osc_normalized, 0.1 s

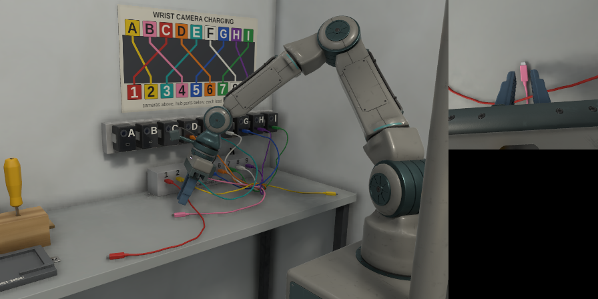R 521 246 51, 17 38 -91, 91 -40 0, 22. Camera -347 766 401, 78 -59 -21, -60 -80 2

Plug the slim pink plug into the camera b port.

[0.000, 0.000, 0.000, 0.000, 0.000, 0.000, 0.61]
